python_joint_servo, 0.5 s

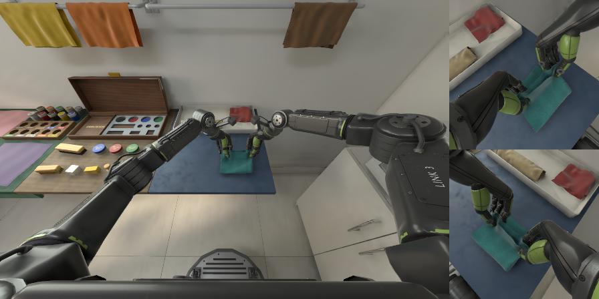R joints 89 31 -114 73 113 -46 22, 541 -117 854, -46 24 -85, 87 33 -38, 0, tips 16 39 124, 21 54 125, 4 54 125, -12 48 122, -27 50 109. L joints 59 11 -58 64 63 -75 30, 543 -18 850, -46 -23 -86, -86 35 37, 0, tips 16 -41 123, 22 -55 125, 4 -53 124, -12 -49 121, -27 -52 110. Torso joints 425. Base. Head 0 49. Camera 103 -1 1391, 66 0 -75, 0 -100 0
right.servo_j([1.555, 0.548, -1.985, 1.267, 1.972, -0.800, 0.379])
right.gripper.move(0.000)
right.move_thumb(0.016, 0.039, 0.124)
right.move_index(0.021, 0.054, 0.125)
right.move_middle(0.004, 0.054, 0.125)
right.move_ring(-0.012, 0.048, 0.122)
right.move_little(-0.027, 0.050, 0.109)
left.servo_j([1.030, 0.188, -1.005, 1.120, 1.095, -1.303, 0.530])
left.gripper.move(0.000)
left.move_thumb(0.016, -0.041, 0.123)
left.move_index(0.022, -0.055, 0.125)
left.move_middle(0.004, -0.053, 0.124)
left.move_ring(-0.012, -0.049, 0.121)
left.move_little(-0.027, -0.052, 0.110)
torso.move(0.425)
base.move(0.000, 0.000, 0.000)
head.move(0.002, 0.850)

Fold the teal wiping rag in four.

right.servo_j([1.445, 0.402, -1.898, 0.913, 2.108, -1.003, 0.190])
right.move_thumb(0.016, 0.044, 0.123)
right.move_index(0.021, 0.051, 0.124)
right.move_middle(0.004, 0.052, 0.125)
left.servo_j([1.109, 0.034, -0.980, 0.705, 1.175, -1.304, 0.320])
left.move_thumb(0.016, -0.050, 0.120)
left.move_index(0.021, -0.047, 0.122)
left.move_middle(0.004, -0.051, 0.123)
left.move_little(-0.027, -0.051, 0.109)
